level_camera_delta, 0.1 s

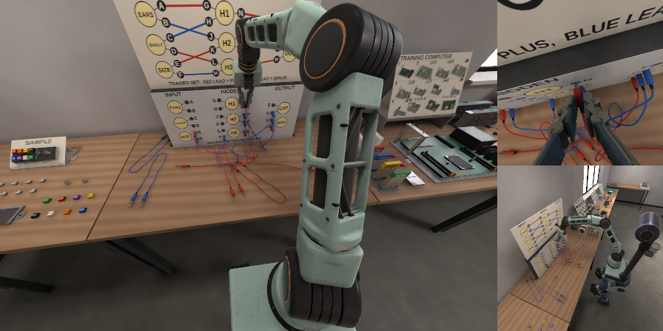R -16 345 690, -7 92 38, 99 1 15, 13. Base. Head -7 47. Camera 592, 0 73 68, 100 0 0

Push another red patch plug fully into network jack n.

R498500515502500500487 B500500500 E500500
